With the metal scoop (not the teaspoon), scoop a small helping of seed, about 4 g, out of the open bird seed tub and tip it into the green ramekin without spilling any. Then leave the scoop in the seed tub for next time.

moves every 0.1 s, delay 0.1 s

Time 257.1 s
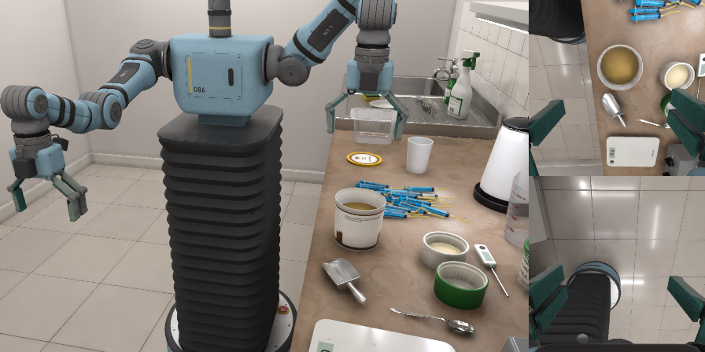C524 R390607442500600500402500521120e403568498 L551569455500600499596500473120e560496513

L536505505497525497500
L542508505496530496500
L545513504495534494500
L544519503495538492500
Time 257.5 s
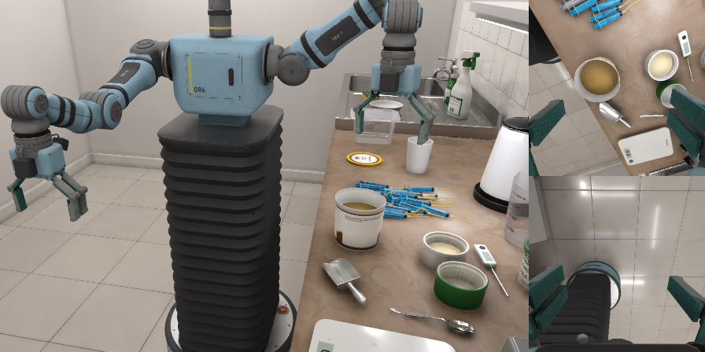C524 R391607442500600500402500521120e403568498 L566571457501600493579495440120e573505519

L543526499495541490500
L537531495495542489500
L530535489495545487500
L521537482494546484500e513573495
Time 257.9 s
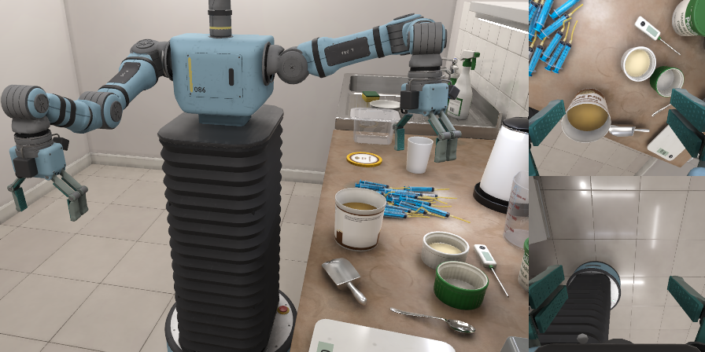C524 R391607442500600500402500521120e403568498 L583582456505598482530481407120e588527525

L510536476494544482500e502575489
L498533471495542482500
L488528467495540481500
L478522464495538481500
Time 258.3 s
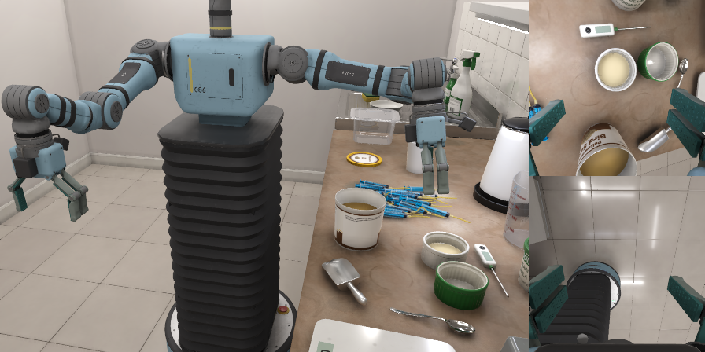C524 R391607442500600500402500521120e403569498 L585598443511594468458475413120e588565518

L471514464496534481500
L466507465497531482500
L463501468497528483500
L464496473497523486500
